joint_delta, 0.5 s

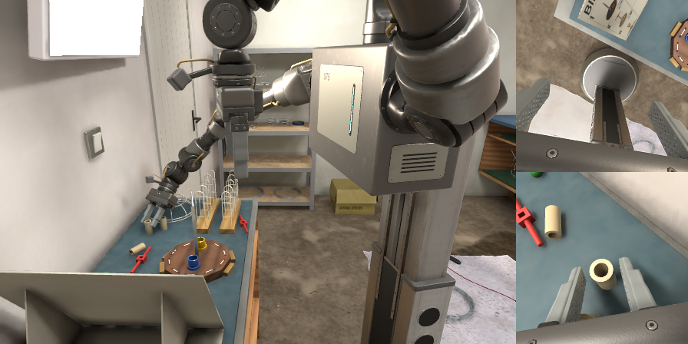R joints 63 46 -119 50 7 32 -103, 638 -433 878, 50 53 -68, 73 -68 0, 39. L joints 136 25 -108 131 -63 33 -163, 380 160 1285, 0 0 -100, 0 -100 0, 110. Torso joints 894. Base. Camera 441 682 1451, -17 -92 -34, -98 19 -1

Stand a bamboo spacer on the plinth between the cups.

R508505496511496498498461
